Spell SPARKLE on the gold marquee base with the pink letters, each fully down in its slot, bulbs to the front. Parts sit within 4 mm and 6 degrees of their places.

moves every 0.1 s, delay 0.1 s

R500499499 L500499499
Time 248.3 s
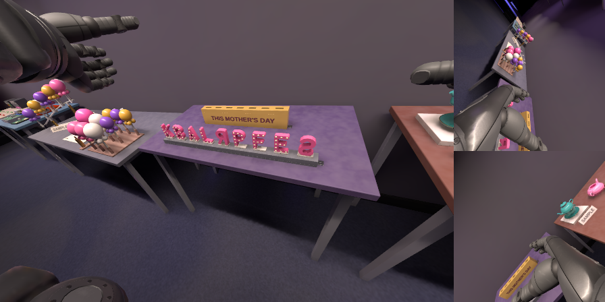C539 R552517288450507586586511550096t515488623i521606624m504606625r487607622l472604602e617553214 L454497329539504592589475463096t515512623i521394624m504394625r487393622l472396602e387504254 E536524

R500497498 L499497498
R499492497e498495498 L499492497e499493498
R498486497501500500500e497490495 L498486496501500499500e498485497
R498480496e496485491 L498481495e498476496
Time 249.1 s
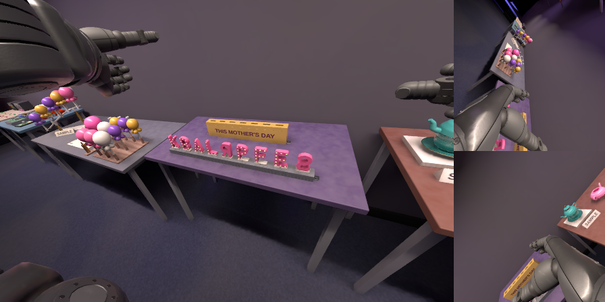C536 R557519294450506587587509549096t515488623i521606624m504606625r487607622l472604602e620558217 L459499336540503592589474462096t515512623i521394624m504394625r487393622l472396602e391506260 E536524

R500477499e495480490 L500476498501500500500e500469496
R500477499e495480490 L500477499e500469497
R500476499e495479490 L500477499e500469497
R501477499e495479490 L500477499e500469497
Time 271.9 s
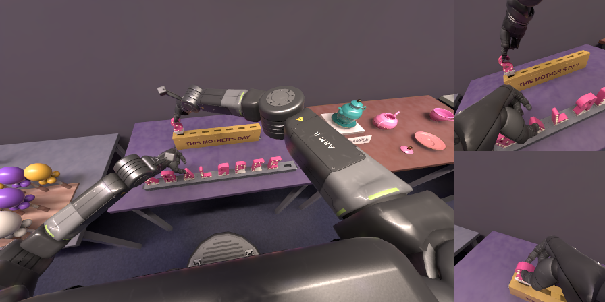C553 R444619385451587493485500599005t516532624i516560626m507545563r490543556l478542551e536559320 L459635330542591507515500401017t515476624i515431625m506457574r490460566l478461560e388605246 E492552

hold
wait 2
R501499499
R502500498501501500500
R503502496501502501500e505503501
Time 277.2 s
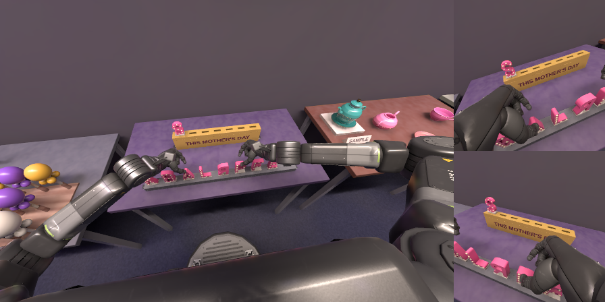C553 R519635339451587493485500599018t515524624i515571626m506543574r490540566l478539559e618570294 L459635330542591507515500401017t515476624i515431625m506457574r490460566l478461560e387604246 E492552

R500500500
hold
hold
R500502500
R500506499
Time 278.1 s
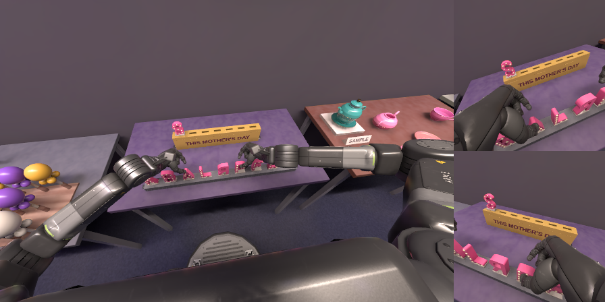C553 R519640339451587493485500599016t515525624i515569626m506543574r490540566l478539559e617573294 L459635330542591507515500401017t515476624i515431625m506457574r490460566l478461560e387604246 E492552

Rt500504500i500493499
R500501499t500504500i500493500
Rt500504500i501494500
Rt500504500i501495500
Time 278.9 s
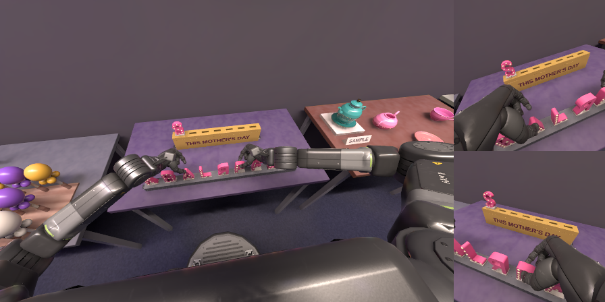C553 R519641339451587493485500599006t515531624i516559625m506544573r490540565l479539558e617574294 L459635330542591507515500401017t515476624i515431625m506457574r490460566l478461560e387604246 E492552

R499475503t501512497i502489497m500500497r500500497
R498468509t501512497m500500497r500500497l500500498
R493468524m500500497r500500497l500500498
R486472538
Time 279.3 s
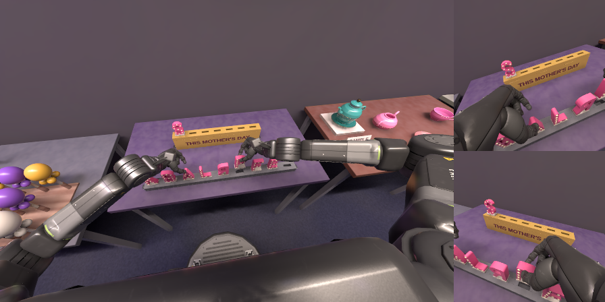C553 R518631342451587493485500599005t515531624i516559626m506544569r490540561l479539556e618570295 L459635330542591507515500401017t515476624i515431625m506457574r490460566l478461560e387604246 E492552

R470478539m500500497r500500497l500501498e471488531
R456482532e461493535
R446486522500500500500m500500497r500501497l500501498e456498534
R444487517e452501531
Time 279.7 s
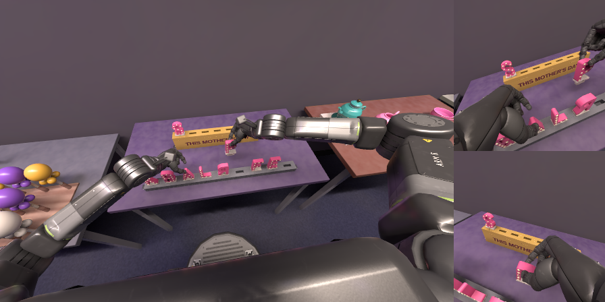C553 R505623356451587492485500599005t515531624i516559626m506544566r490540559l479540553e607565306 L459635330542591507515500401017t515476624i515431625m506457574r490460566l478461560e387604246 E492552

R442488512m500500497l500501498e451502527
R442487511m500501498r499501499e448500524
R443488512e447498520
R445488516
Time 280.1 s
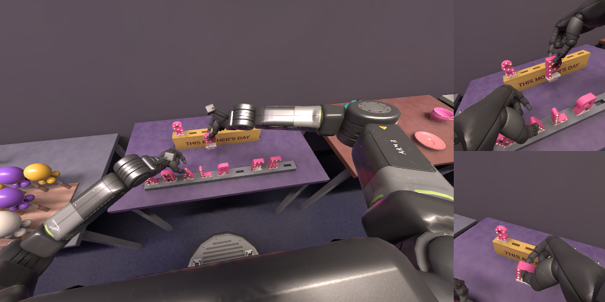C553 R482618362451587492485500599006t515531624i516559626m506545563r490541557l478541551e587565317 L459635330542591507515500401017t515476624i515431625m506457574r490460566l478461560e388604246 E492552

R449490524m500500499r500502499
R456491533
R470495542
R484499546
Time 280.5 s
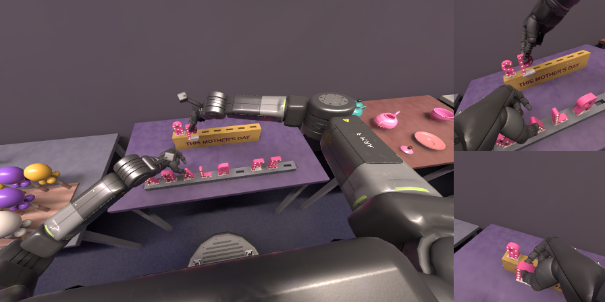C553 R462615373451587492485501599006t515531624i516559626m506545563r490543556l478541551e566564323 L459635330542591507515500401017t515476624i515431625m506457574r490460566l478461560e388604246 E492552

R495505539
R499508525
R501506512
hold
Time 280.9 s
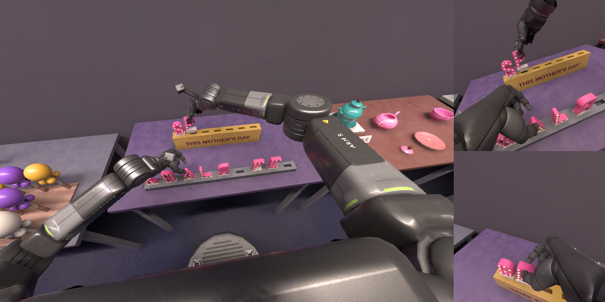C553 R459618386451587492485501599006t515531624i516559626m506545562r490543556l478541551e553564322 L459635330542591507515500401017t515476624i515431625m506457574r490460566l478461560e388604246 E492552

R502499500
hold
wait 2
R502499499
R503499499
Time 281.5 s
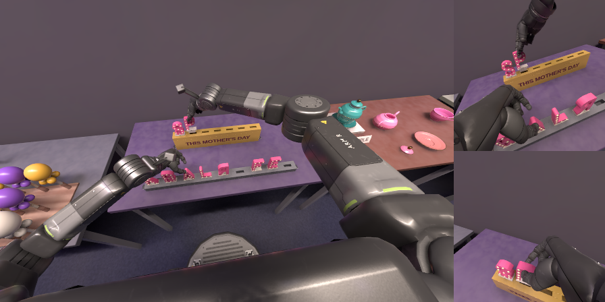C553 R459618387451587493485500599006t515531624i516559626m506545562r490543556l478541551e552565322 L459635330542590507515500401017t515476624i515431625m506457574r490460566l478461560e388604246 E492552

hold
hold
hold
Rt502511497i501488496
R502500498500502500500
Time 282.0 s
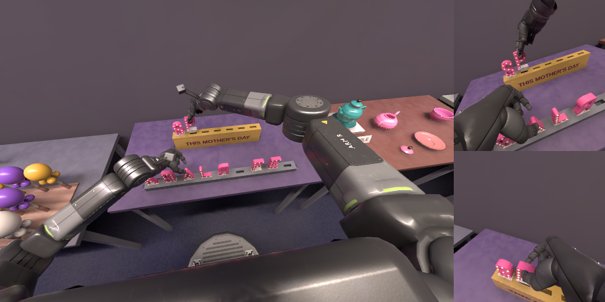C553 R459618387451587493485500599006t515531624i516559626m506545562r490543556l478541551e552565322 L459635330542591507515500401017t515476624i515431625m506457574r490460566l478461560e388604246 E492552

R502502498501504499500
R502503498
R501503499
R501504499
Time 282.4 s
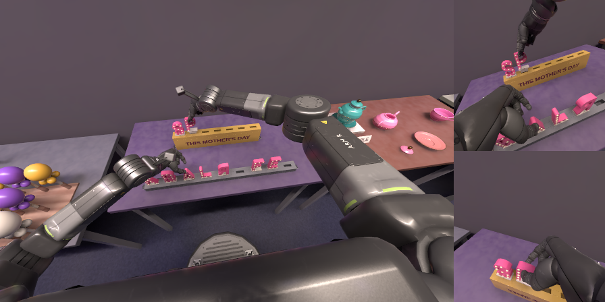C553 R460619387451587495489499599006t516531624i516559626m506545562r490543556l478541551e552565322 L459635330542591507515500401017t515476624i515431625m506457574r490460566l478461560e388604246 E492552

R501504499
R501505499
R501507499
R501498499
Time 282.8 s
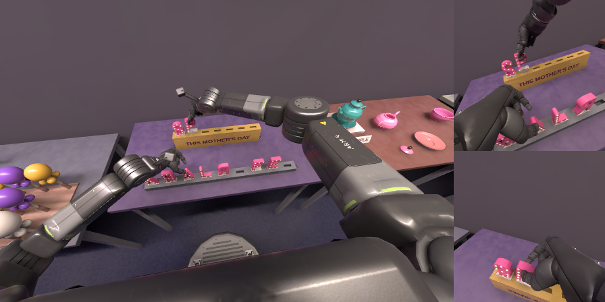C553 R459620387451587495489499599006t516531624i516559626m506545562r490543556l478541551e552566323 L459635330542591507515500401017t515476624i515431625m506457574r490460566l478461560e388604246 E492552

hold
R501496499
hold
hold
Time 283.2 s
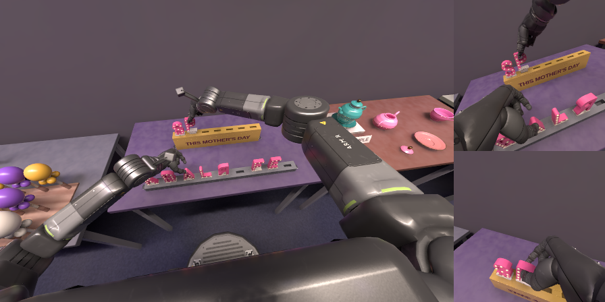C553 R460620387451587495489499599006t516531624i516559626m506545562r490543556l478541551e552566322 L459635330542590507515500401017t515476624i515431625m506457574r490460566l478461560e388604246 E492552

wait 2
R501498499
hold
R502498499502498501500
R502499499503497502500t499511497
R502501499
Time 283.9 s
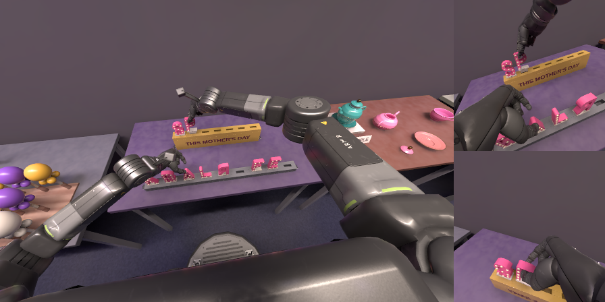C553 R460620387451587496487498599006t516531624i516559626m506545562r490543556l478541551e553566322 L459635330542590507515500401017t515476624i515431625m506457574r490460566l478461560e388604246 E492552

R501503499
R501504499
R501504498
R501506499
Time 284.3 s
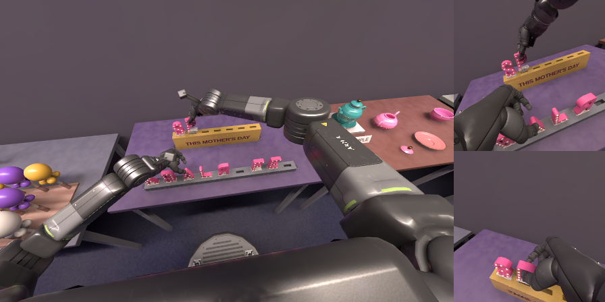C553 R460621387450586496486496599006t515531624i516559626m506545562r490543556l478541551e553567322 L459635330542591507515500401017t515476624i515431625m506457574r490460566l478461560e388604246 E492552

R501499499
R501498499
hold
hold
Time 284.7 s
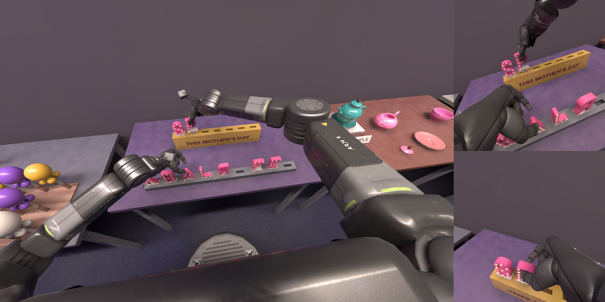C553 R460621387450586496486497599006t515531624i516559626m506545562r490543556l478541551e553567322 L459635330542591507515500401017t515476624i515431625m506457574r490460566l478461560e388604246 E492552

hold
hold
R501498499
R501497499
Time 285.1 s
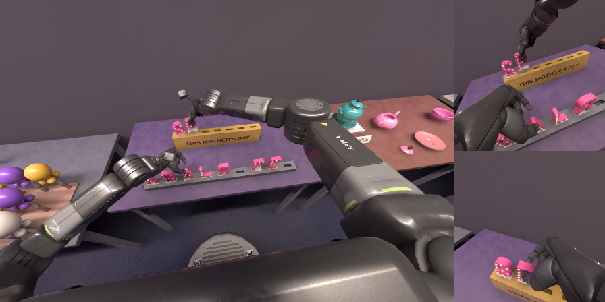C553 R460621387450586496486497599006t515531624i516559626m506545562r490543556l478541551e553567322 L459635330542591507515500401017t515476624i515431625m506457574r490460566l478461560e388604246 E492552

R501496499
R501496499500502502500
R501498499499504502500
R501501499
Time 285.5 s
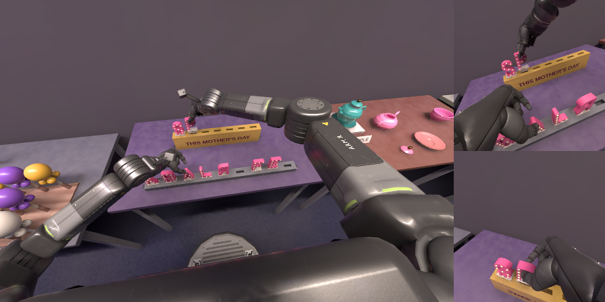C553 R460620386449586497488497599006t515531624i516559626m506545562r490543556l478541551e554566322 L459635330542590507515500401017t515476624i515431625m506457574r490460566l478461560e388604246 E492552

R500503499
R500504500
R501504499
R501504499
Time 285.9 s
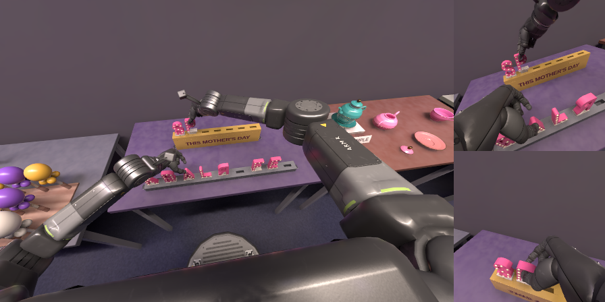C553 R459622387448586497490498599006t515531624i516559626m506545562r490543556l478541551e553567322 L459635330542590507515500401017t515476624i515431625m506457574r490460566l478461560e388604246 E492552

R502504499
R501504499
R501504499
R501504499
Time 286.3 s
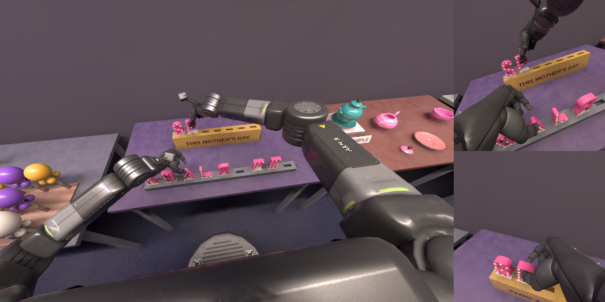C553 R459624386449586497490497599006t515531624i516559626m506545562r490543556l478541551e553569322 L459635330542591507515500401017t515476624i515431625m506457574r490460566l478461560e388604246 E492552

R501504499
hold
hold
R501499499t501510498i502490497
Rt501504499i501496499
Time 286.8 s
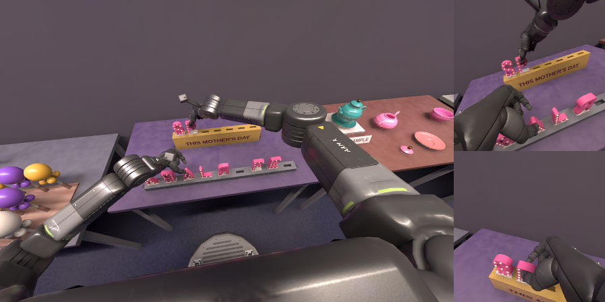C553 R459625387448586497490497599006t515531624i516559626m506545562r490543556l478541551e553570322 L459635330542591507515500401017t515476624i515431625m506457574r490460566l478461560e388604246 E492552

R501498500t500499500i500501500
R501497499
R501491499t499498500i499502500
R503483498t500498500
R513475493500504500500t500496500i499505500m500500501
R523473487500508499500t500493500i500509500m500500502r500499502l501498503
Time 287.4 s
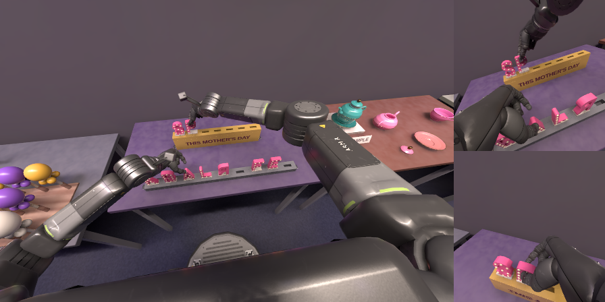C553 R460622386449586497490497599010t515529624i515561626m506545562r490543556l478541551e554568322 L459635330542590507515500401017t515476624i515431625m506457574r490460566l478461560e388604246 E492552

R527479485500513498500t500496500m500499507r500498506l501498505
R526489485500517497500m500499505r500499505l500499504
R522495486499519497500m500499508r500499503l500499502
R519497488499520497500r500498503l500500502
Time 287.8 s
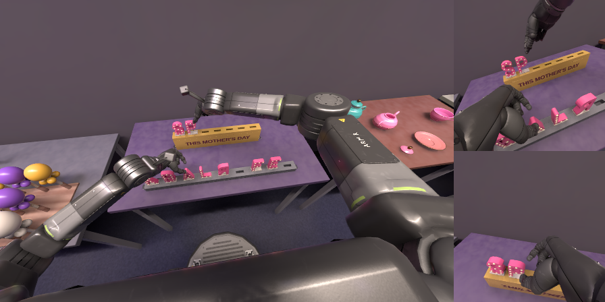C553 R469615382451587505506497600018t515523624i515570626m506544568r490541561l479540555e563563323 L459635330542591507515500401017t515476624i515431625m506457574r490460566l478461560e388604246 E492552

R516499489499520496500m500500505r500498504
R516499489499520496500r500499503
R516499489498519496500r500500502l500500502
R516499489498519497500r500501501
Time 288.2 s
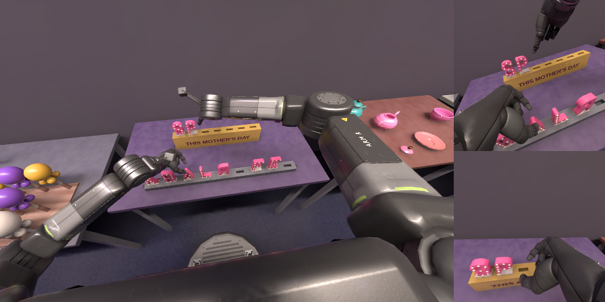C553 R476614378458589517534498594018t515524624i515571626m506543573r490539564l478539557e564563323 L459635330542591507515500401017t515476624i515431625m506457574r490460566l478461560e388604246 E492552

R516499489498520497500r500501501
R517499490498520497500r500501501l501500501
R516499490498520497500l501500501
R516499490497519497500
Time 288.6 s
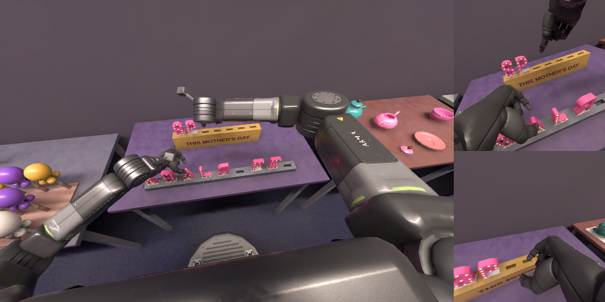C553 R483614374467591525558498582018t515524624i515571626m506543574r490540565l478539559e560562323 L459635330542591507515500401017t515476624i515431625m506457574r490460566l478461560e388604246 E492552

R516499490497519497500 L501502499
R517499490497519498500e489496501 L501506499
R517499490497520498500e490491501 L501512499
R517498491497520498500e490489501 L501515500t500497500i500502500
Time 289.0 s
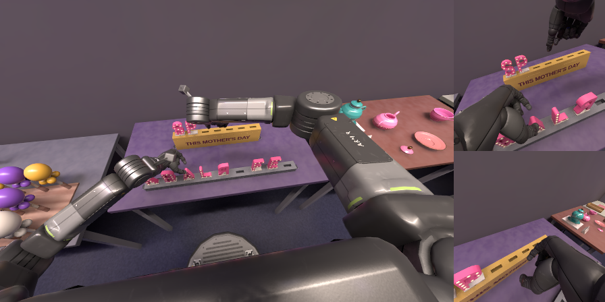C553 R490614370478593529577499563018t515524624i515571626m506543574r490540566l479539559e557562323 L459636330542591507515500401017t515476624i515431625m506457574r490460566l478461560e388605246 E492552

R516499490497520498500e490490500 L501514500t500495500i500504500
R517499491496520498500e491488500 L501510499
R517499491496519499500e490484501 L501505499t500496500i500504500
R517499491496519499500e491483501 Lt500497500i500504500
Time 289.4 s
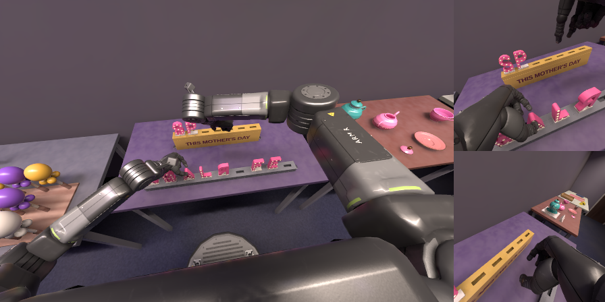C553 R496615367489595530592499539018t515524624i515571626m506543574r490540566l479539559e553558323 L459642330542590507515500401012t515472624i515433625m506457574r490460566l478461560e389606244 E492552

R517498491497520499500e492484500 Lt500497500i500504500
R517498491497520499500e494483499 Lt500497500i500504500
R517498491496520500500e495482499 Lt500497500i500504500
R517499491496519500500e495483499 L501499499t500499500i500502500
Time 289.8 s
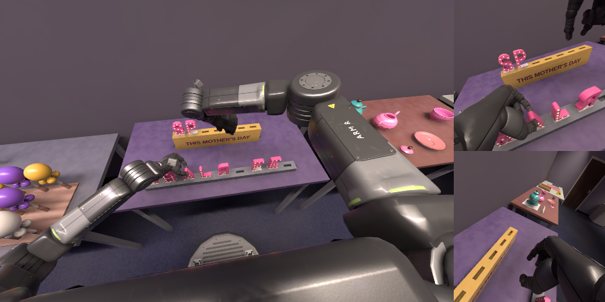C553 R503614364498596527599499513018t515524624i515571626m506543574r490540566l479539559e550551323 L459642330542590507515500401007t515469624i515437625m506457574r490460566l478461560e389607244 E492552

R517499491496519500500e496485499 L501493499t500497499i500503499l501500499
R517498491496519501500e499486499 L501486500t501492498i501507498m500500497r500500498l501500498
R517499491496520501500e504493499 L501478501t501489497i502510497r500500497l501500497
R518498491497520501500e507497500 L500472505i502510497m500500497
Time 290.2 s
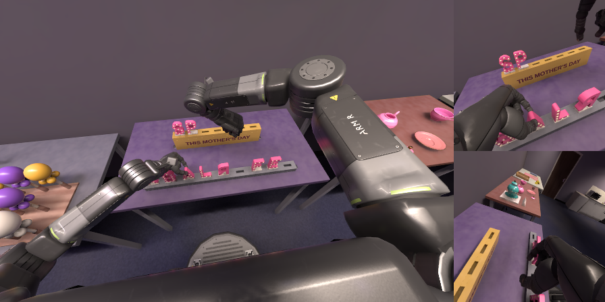C553 R510614360504598522599499486018t515524624i515571626m506543574r490540566l479539559e549544323 L459640330542590507515500401006t515468624i515439625m506457574r490460565l479461559e389606245 E492552

R518500491496519501500e508497500 L499470519t501489497i502511497m500500497r500500497l501500497
R518499491496519501500e509496500 L498470533m500500497r500500497
R517499492497520502500 L505474543m500500497l500500498
R518499492497520502500 L513478547m500500497r500500497l500500498
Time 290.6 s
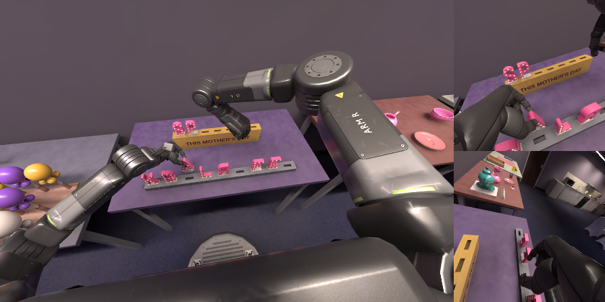C553 R517614356508599515591499459018t515524624i515571626m506543574r490540566l479539559e552543323 L458629337542590507515500401005t515468624i516440625m506456569r490460562l479461556e389603253 E492552

R518499491497519502500 L524481544
R518499491497519502500e515499500 L531481540m500500497r500499497l500499498
R518499490497520502500e515494499 L534481540
R519500491498520503500e518494499 L533483541m500500497l500499498
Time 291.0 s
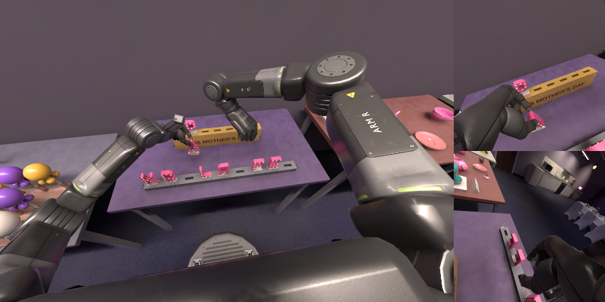C553 R523614352508599509577500436018t515524624i515571626m506544574r490540566l479539559e559543323 L466621355542590506515500401005t515468624i516440625m507456566r490460559l479460553e400601270 E492552

R518501491498519503500e522502499 L525487545m500499498r499499498
R517500491498519503500e524503498 L514490548
R517501491498520503500 L503496549
R517502491498520503500 L496501546501500500500m500499499r500498499l500499499
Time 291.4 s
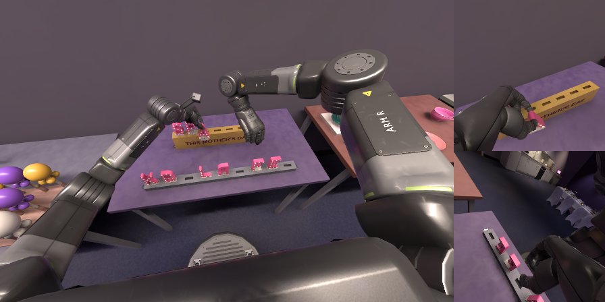C554 R530614349506600504556500417018t515524624i515571626m506544574r490540566l479539559e567542322 L476616373542591506515499401005t515468624i516440625m507456563r490459557l478459552e413596286 E492552

R518503490498519503500 L494505533
R519506489499519503500 L495507520
R522511487499519503500 L497505509
R523517487499517503500 L499502502
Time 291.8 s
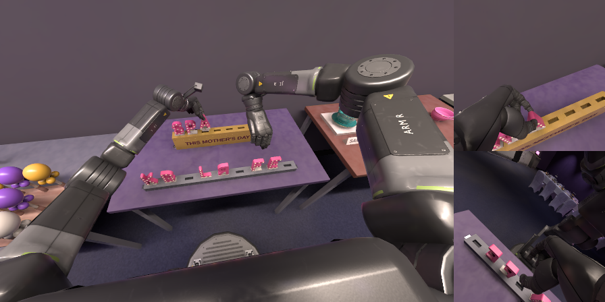C554 R537616345503600501532500405018t515524624i515571626m506543574r490540566l479539559e578544320 L475617388542591506514500401006t515468624i516440625m507455563r490457556l478458551e420590292 E492552

R517520491500511502500
R508519495500506501500
R501511498
hold
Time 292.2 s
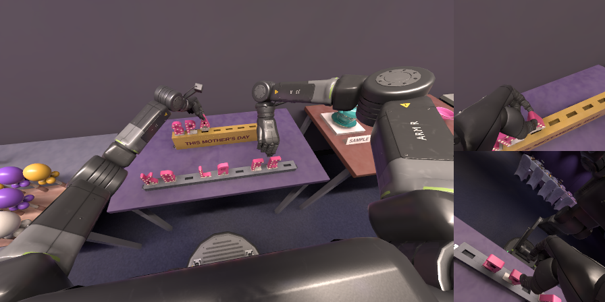C554 R544624342500600500515500401018t515524624i515571626m506544574r490540566l479539559e587548318 L475618389542591506515500401006t515468624i516440625m507455563r490457556l478458551e420590293 E492552

R499499499
hold
Lt502489497
hold
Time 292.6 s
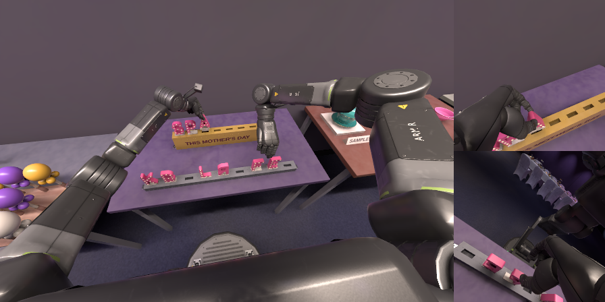C554 R544625342500600500514500401018t515524624i515571626m506544574r490540566l479539559e587548318 L475618389542591506515500401006t515468624i516440625m507455563r490457556l478458551e421590293 E492552

hold
R498499499
hold
hold
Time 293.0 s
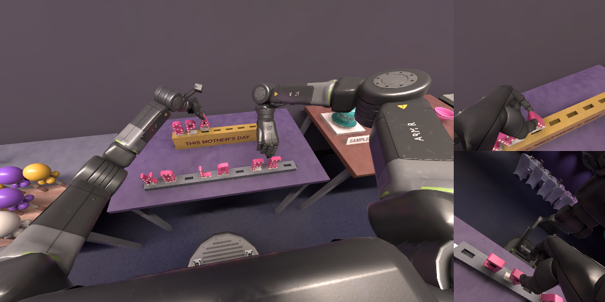C554 R544625342500600500515500401018t515524624i515571626m506544574r490540566l479539559e587548318 L475618389542591506515500401006t516468624i516440625m507455563r490457556l478458551e421590293 E492552

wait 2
L498500498501499501500
L497501497502498502500
L498503496
L499504497
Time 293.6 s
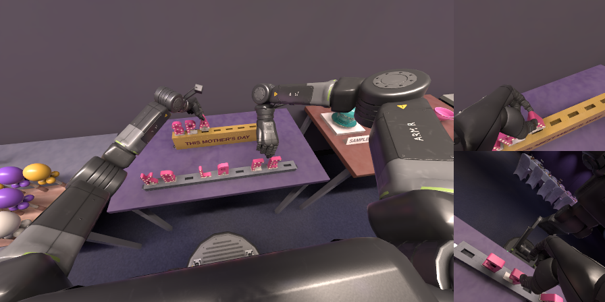C554 R544625342500600500515500401018t515524624i515571626m506544574r490540566l479539559e587548318 L474619388541591508516502401006t516468624i516440625m507455563r490457556l478458551e420591292 E492552

L500505499
L500505500
L500504499
L499504498
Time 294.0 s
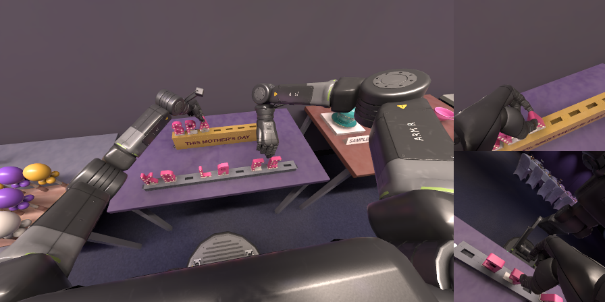C554 R544625342500600500515500401018t515524624i515571626m506544574r490540566l479539559e587548318 L474621388540591509516502401006t516468624i516440625m507455563r490457556l478458551e420592291 E492552

L499504498500499500500
L499505499
L500505499e505503499
L500504499e505503499
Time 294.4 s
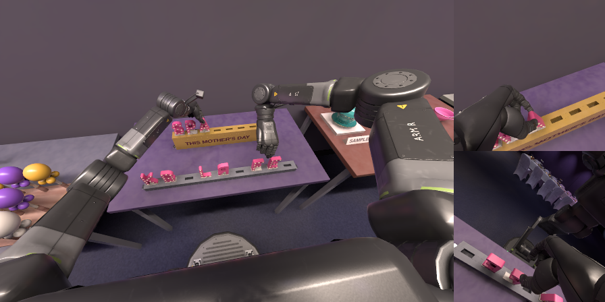C554 R544625342500600500515500401018t515524624i515571626m506544574r490540566l479539559e587548318 L474623388540591509517502402006t516468624i516440625m507455563r490457556l478458551e420593291 E492552

hold
L499500499
hold
hold
hold
